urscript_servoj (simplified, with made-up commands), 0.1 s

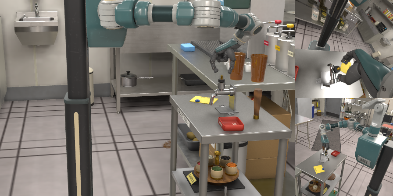R joints 93 21 -106 71 -47 88 72, 510 -14 181, 0 -1 -100, -89 46 0, 42, tips 14 18 124, 23 75 125, 6 75 125, -10 40 66, -22 39 60. Torso joints 782. Base. Camera 115 -1923 652, 4 95 -30, 100 -4 1
servoj([1.6276, 0.3646, -1.8444, 1.2388, -0.8185, 1.5371, 1.2562])
rq_move(143)
set_thumb([0.014, 0.018, 0.124])
set_index([0.023, 0.075, 0.125])
set_middle([0.006, 0.075, 0.125])
set_ring([-0.010, 0.040, 0.066])
set_little([-0.022, 0.039, 0.060])
set_torso([0.782])
set_base([0.000, 0.000, 0.0000])

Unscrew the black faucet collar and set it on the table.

servoj([1.6266, 0.5183, -1.8696, 1.4296, -0.8187, 1.1824, 1.6642])
set_thumb([0.015, 0.019, 0.124])
set_index([0.024, 0.075, 0.125])
set_middle([0.006, 0.076, 0.125])
set_base([0.000, 0.000, -0.0002])
